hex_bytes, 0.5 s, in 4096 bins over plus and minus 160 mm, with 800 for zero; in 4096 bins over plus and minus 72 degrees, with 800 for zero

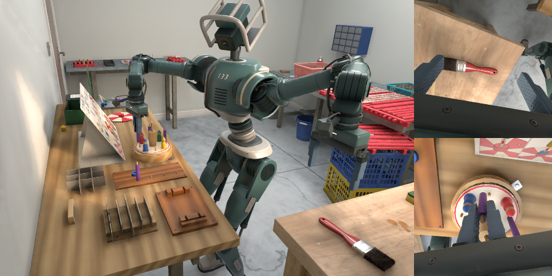R -285 506 1210, -1 100 -1, -65 0 76, 13. L 309 357 625, 0 100 0, -50 0 87, 110. Base. Camera 642, 1 40 91, 100 -3 0

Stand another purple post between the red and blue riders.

7A686C8A4800800800FFF800800800800800800000800800800
